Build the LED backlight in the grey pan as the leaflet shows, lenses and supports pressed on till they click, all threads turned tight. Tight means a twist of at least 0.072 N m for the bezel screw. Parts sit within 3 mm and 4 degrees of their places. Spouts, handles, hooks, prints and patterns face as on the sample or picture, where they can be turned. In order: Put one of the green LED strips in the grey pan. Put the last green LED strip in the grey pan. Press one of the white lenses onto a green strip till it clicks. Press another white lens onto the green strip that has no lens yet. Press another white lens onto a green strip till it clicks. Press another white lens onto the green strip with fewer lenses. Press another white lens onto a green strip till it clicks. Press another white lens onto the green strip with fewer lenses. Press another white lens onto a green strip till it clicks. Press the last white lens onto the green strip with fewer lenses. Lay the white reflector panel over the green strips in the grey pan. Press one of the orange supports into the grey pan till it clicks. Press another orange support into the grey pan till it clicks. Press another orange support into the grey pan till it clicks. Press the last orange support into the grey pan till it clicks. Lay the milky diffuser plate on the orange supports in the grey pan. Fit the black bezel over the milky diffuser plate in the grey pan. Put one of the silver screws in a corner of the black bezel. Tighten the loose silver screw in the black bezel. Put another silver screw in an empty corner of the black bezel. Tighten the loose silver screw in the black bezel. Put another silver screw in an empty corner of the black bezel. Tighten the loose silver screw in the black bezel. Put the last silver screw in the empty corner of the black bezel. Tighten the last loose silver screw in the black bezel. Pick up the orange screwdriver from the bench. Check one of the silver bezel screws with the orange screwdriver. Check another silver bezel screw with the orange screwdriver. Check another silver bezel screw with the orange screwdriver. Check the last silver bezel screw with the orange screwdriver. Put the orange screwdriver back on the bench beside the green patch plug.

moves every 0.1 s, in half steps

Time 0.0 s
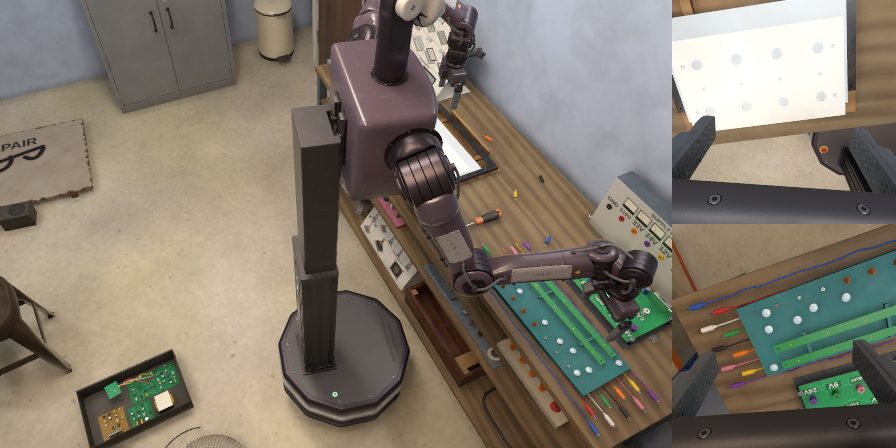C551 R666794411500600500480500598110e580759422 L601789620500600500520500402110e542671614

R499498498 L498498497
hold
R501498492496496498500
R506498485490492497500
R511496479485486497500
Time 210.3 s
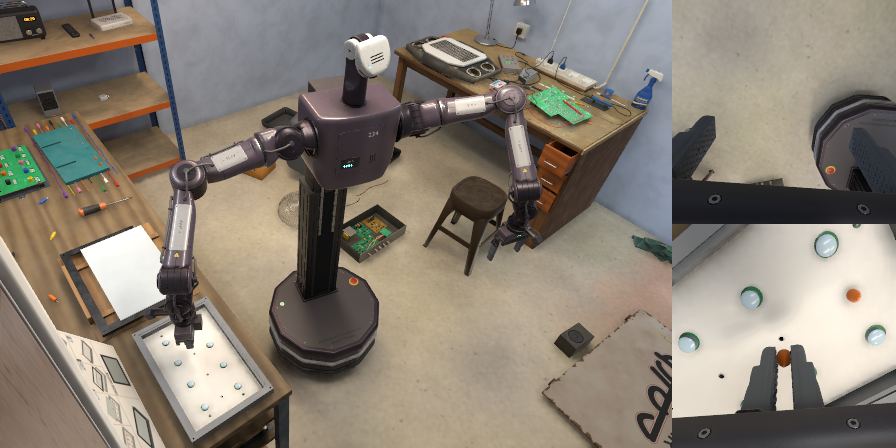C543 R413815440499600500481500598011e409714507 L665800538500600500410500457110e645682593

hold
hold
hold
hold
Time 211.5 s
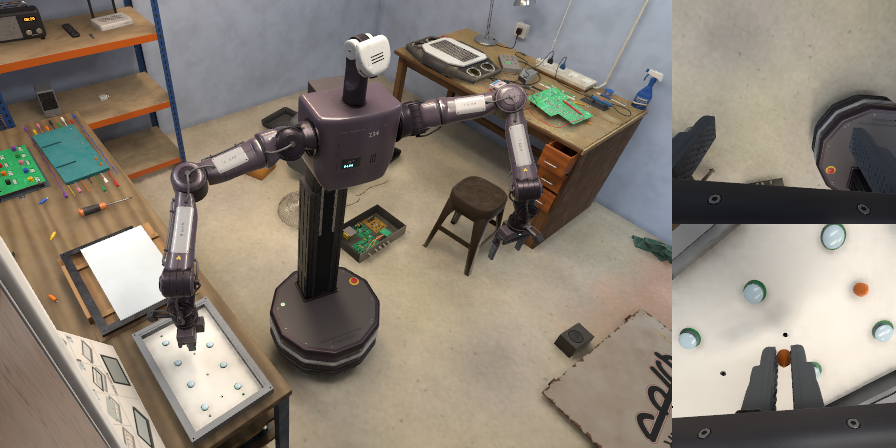C543 R413816440500600500482500598011e410714507 L666799538500600500410500456110e645682594

R499512503
R500508504
hold
hold
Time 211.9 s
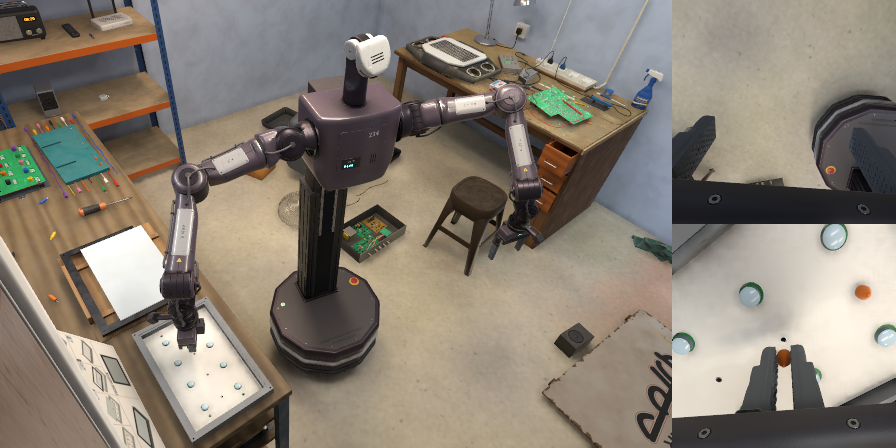C543 R413819440500600500482500598011e410715506 L666799538500600500410500456110e645682594

R501496502
R501500502
R501512502
R501524502
R500524500
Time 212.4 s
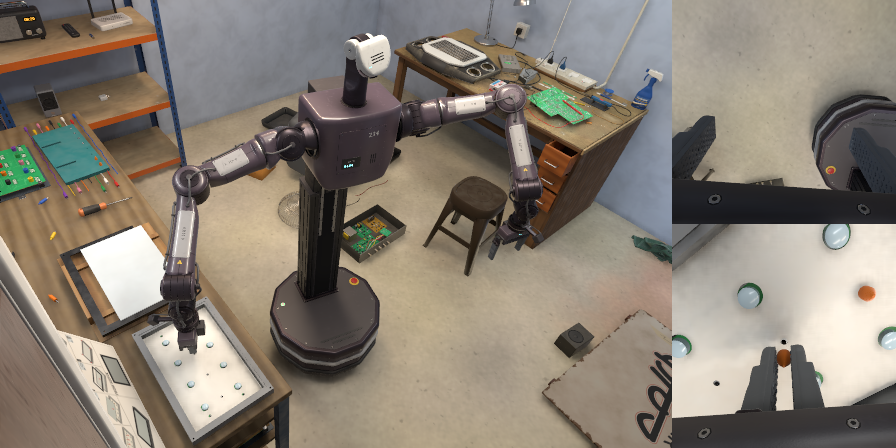C543 R413821440500600500482500598011e411717506 L666799538500600500410500456110e645682594

R501520502
R499514503
R500512504
R502510504
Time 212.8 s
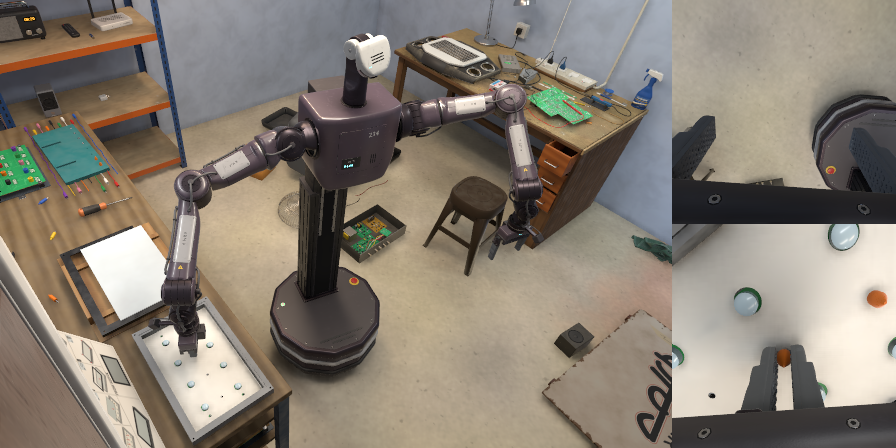C543 R413825440500600500482500598011e412719505 L666799538500600500410500456110e645682594

R501510502
R501510502
R501514502
R501520502
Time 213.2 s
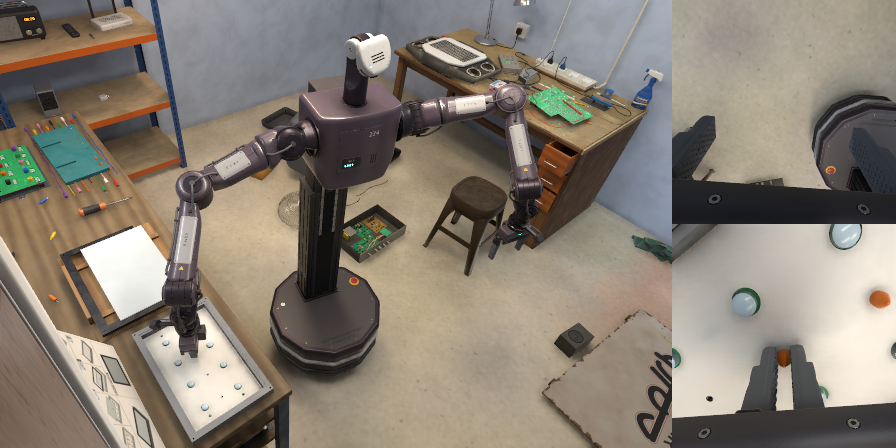C543 R413826440500600499482500598011e413720504 L666799539500600500410500456110e645682593

R501524502
hold
hold
R501510502
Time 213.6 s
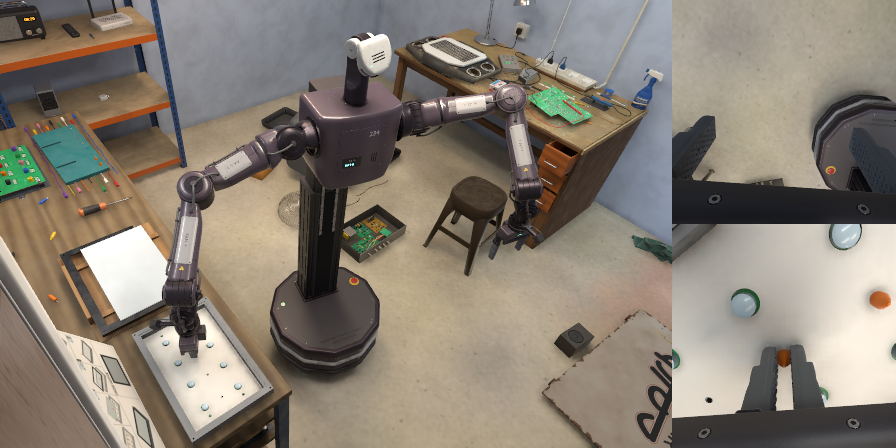C543 R413827440499600500482500598011e413721504 L666800539500600500410500456110e645682593

R501500502501500497511
R501498502
hold
hold
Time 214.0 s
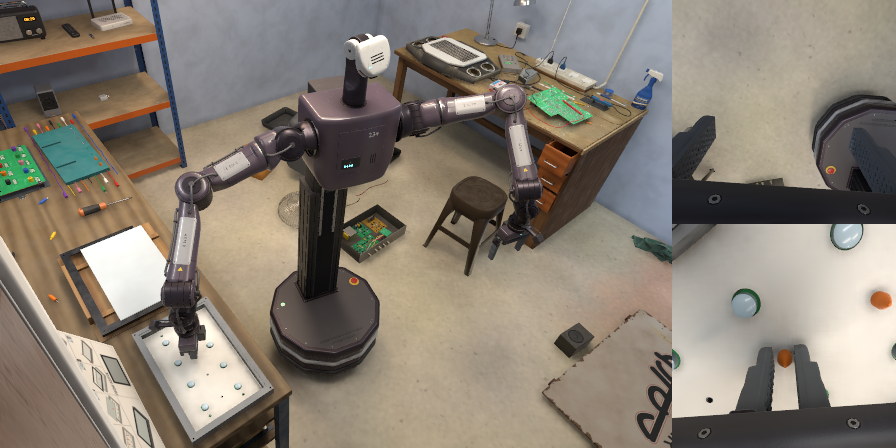C543 R413827440500600500482500598022e413720504 L666799538500600500410500456110e645682593

hold
hold
R501494502
R501476502
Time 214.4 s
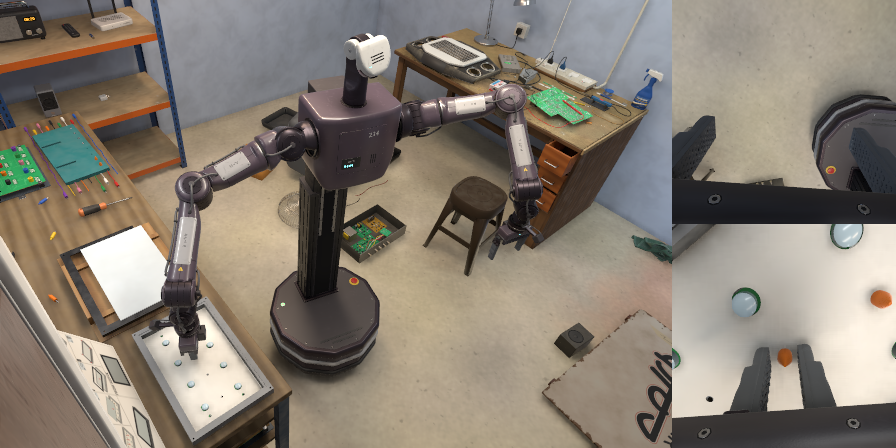C543 R413826440500600500482500598022e413720505 L666799538500600500410500456110e645682594

R499458503
R493452509
R492460512
R495476509
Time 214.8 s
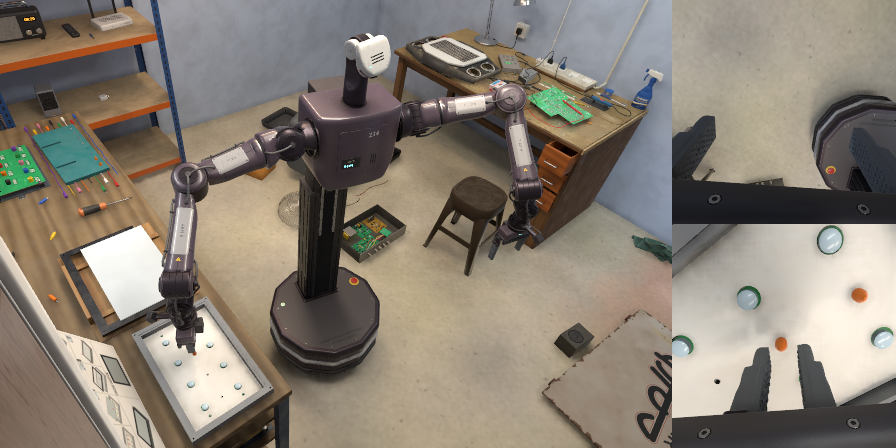C543 R412818441500600500482500598022e410714507 L666799538500600500410500456110e645682594

hold
hold
hold
hold
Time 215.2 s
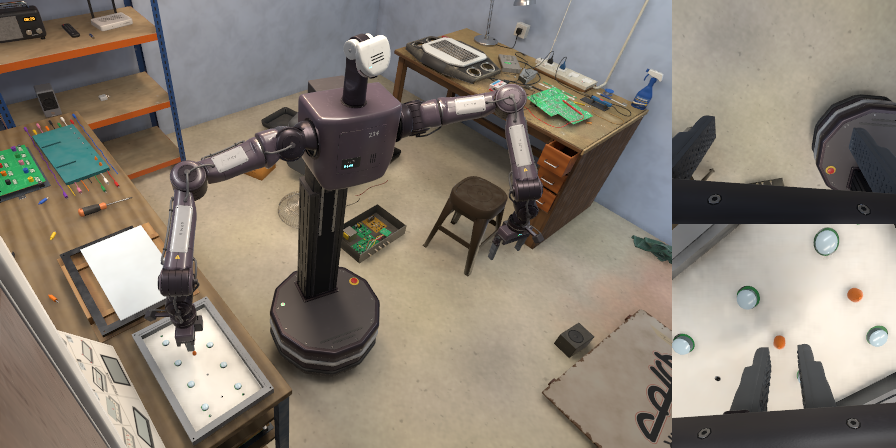C543 R412817441500600500482500598022e409713507 L666799538500600500410500456110e645682593

B498497495
B495492487
B492487478
R493502503 B488482469
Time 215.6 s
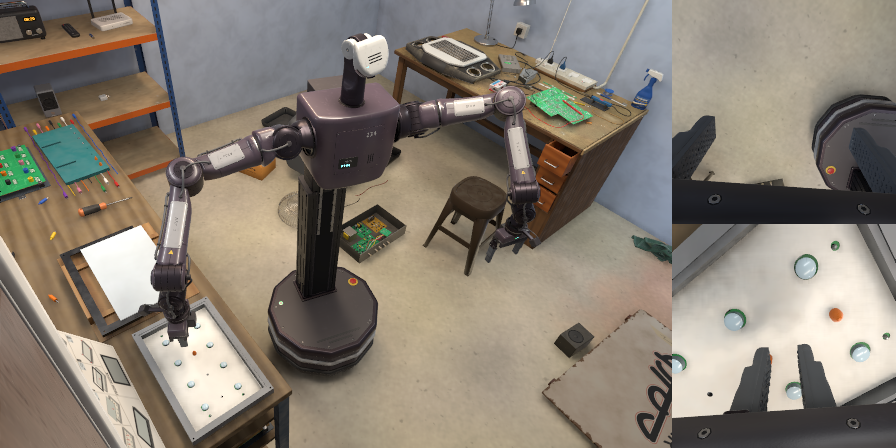C543 R404816445500600500486500599022e403713512 L661800533499600500408500460110e642682589

B485477460
B482472452
B479468445
B476465439
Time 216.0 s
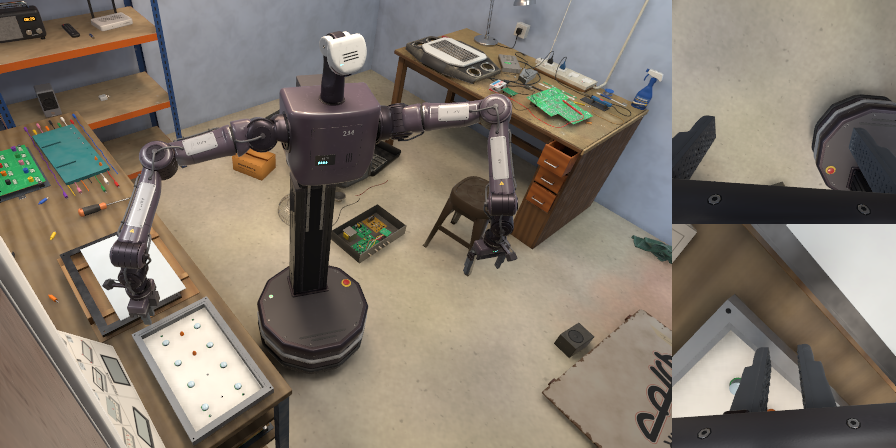C543 R370817465500600500500500600022e379713531 L637800515500600500404500473110e627682574

B473462434
B471460429
B470458425
B469456422
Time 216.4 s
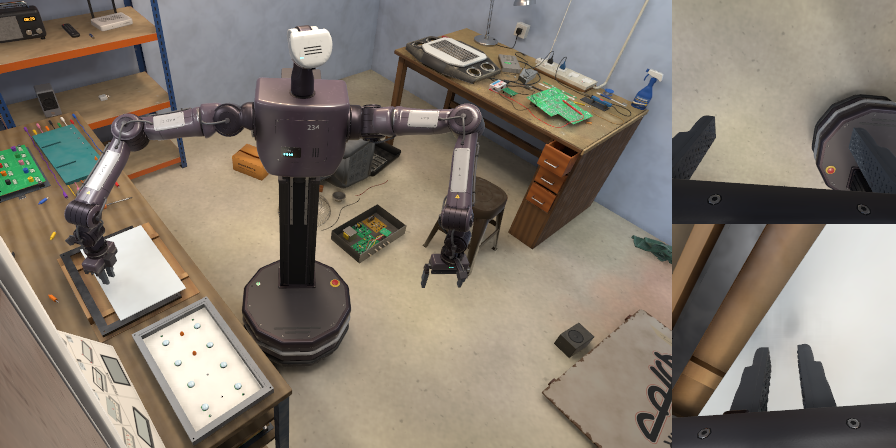C543 R326817504500600500521500598022e349713566 L598799495500600500400500495110e600682554

B468455420
B468455420
B468456420
B469457422
